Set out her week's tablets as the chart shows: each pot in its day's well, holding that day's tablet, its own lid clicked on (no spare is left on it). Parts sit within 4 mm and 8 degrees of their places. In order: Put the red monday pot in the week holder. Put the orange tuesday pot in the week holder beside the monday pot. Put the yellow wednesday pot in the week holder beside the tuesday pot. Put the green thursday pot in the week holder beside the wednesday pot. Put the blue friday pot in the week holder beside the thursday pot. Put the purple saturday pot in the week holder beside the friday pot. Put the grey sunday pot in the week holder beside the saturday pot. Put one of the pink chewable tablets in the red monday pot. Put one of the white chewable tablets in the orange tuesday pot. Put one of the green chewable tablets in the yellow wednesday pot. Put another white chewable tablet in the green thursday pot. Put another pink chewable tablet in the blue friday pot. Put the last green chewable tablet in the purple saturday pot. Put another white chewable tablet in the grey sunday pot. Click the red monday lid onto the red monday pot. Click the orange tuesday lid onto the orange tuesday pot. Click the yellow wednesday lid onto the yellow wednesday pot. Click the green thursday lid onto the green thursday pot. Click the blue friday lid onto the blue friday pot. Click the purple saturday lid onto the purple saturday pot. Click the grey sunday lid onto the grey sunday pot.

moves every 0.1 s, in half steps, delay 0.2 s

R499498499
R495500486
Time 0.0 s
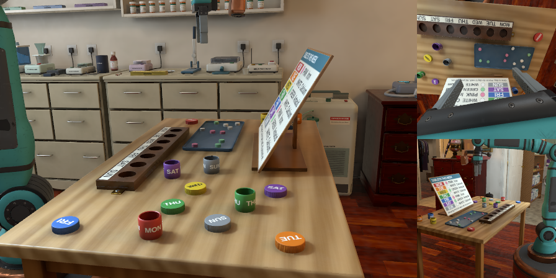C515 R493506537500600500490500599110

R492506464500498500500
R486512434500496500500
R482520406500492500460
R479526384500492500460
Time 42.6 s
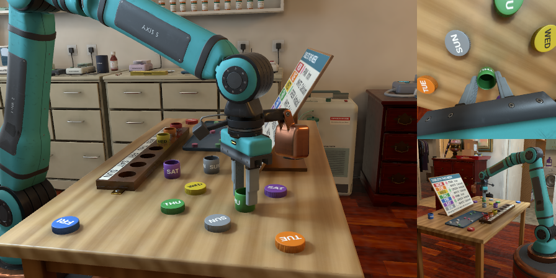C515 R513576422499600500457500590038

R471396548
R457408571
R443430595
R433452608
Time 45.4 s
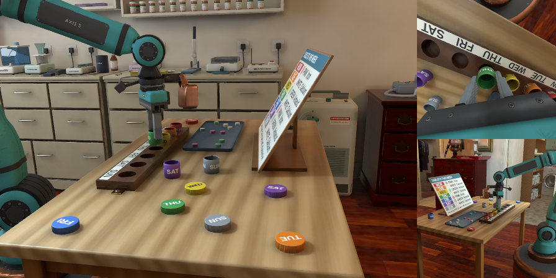C515 R459568512500600500457500590038

hold
R499498499
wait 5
R499508499
R499518499
R499524499
R500524500
R497522500
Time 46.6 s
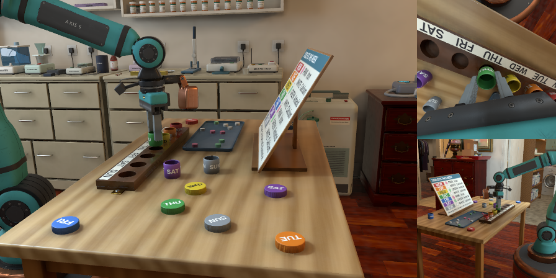C515 R459570512500600500457500590038

R497520500
R497518500
R500514500
hold
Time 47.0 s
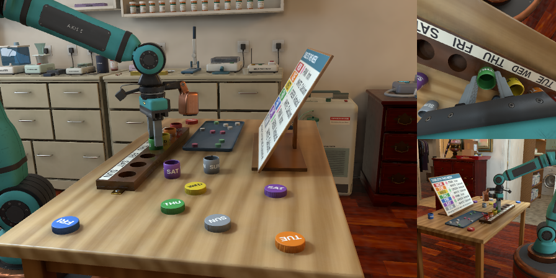C515 R459574512500600500457500590038

R499504501
hold
R497500500
hold
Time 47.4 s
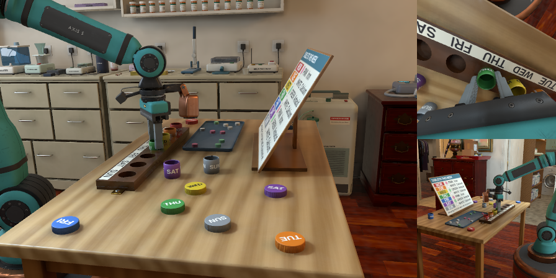C515 R459575512500600500457500590038

hold
R499500499500500500512
hold
hold
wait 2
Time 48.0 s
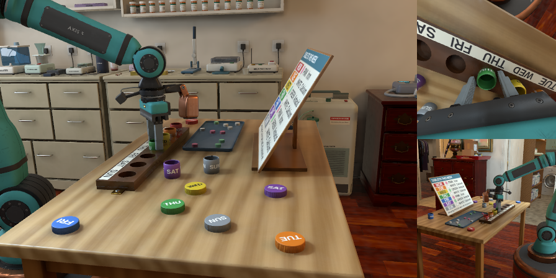C515 R459575511500600500457500590050

hold
R501474504
R508452509
R528430528499498501500
R550426549497496503506
R575440575497496505500
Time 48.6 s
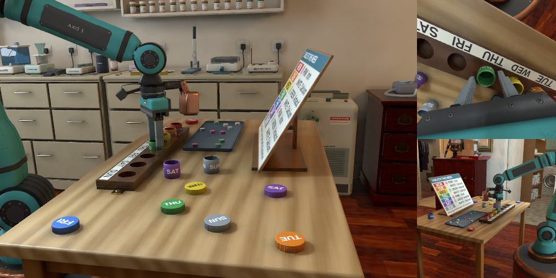C515 R460570513500600500456500590050

R593458591497494505500
R602476599498494507500
R605484605500494506500
R606490606498494504500
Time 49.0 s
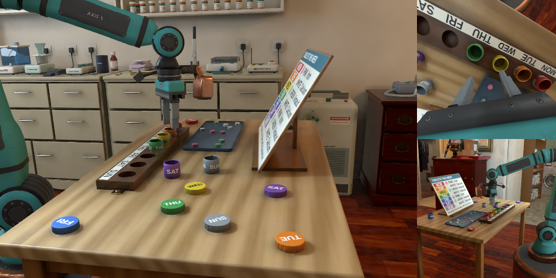C515 R473562525497600498454501589056

R606492606498494504500
R606494606497494505500
R608494605497494505500
R608494605498494504500
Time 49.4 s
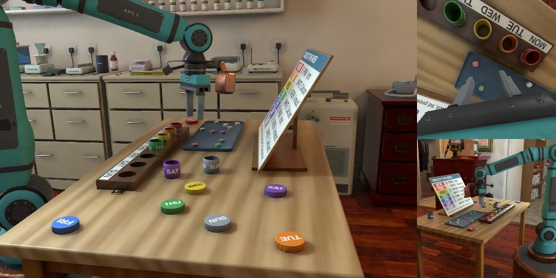C515 R490561542494600496451500587056

R608492605498494504500
R606492603498494504500
R608492605498494504500
R609496601497494505500
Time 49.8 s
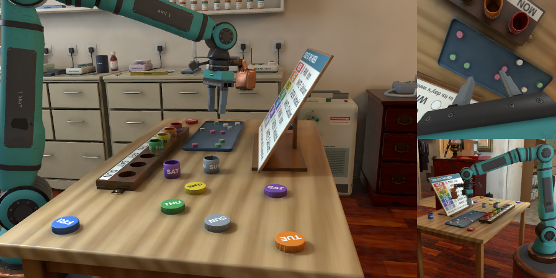C515 R507560559492599494448501585056

R611496599497494505500
R615500592497494505500
R620502588498494504500
R623504580498494504500
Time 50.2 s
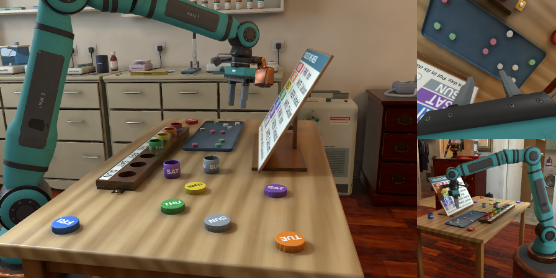C515 R524560575489599492445501584056

R629508569498494504500
R633510547498494504500
R636514520
R627516485
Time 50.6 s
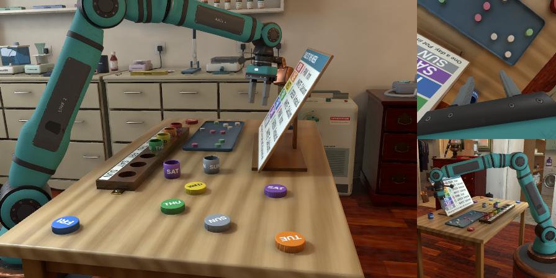C515 R544561587486599490442500582056

R610518460
R579522453
R552524462
R528520477500500497500
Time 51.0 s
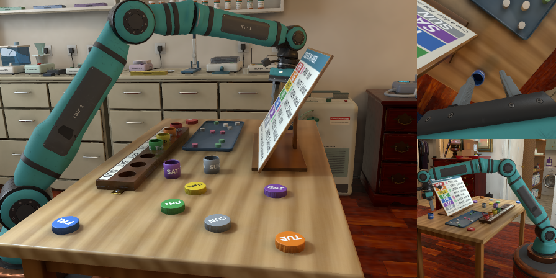C515 R563564584485598490442500581056

R512514489
hold
hold
hold
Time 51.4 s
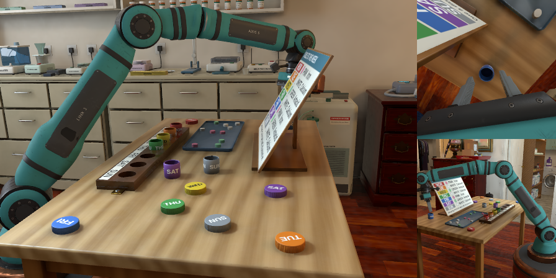C515 R567567581486599490442500581056

hold
hold
R497496497
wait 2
R499526496
R499554496
R499562496
R499546499
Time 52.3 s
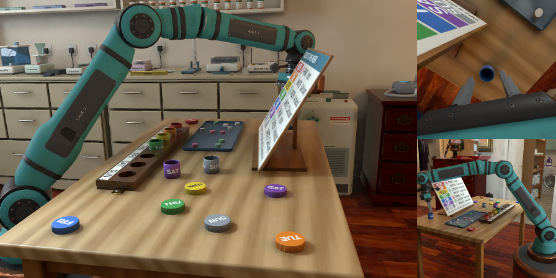C515 R566569581487599490442500581056

R499522499
hold
hold
hold
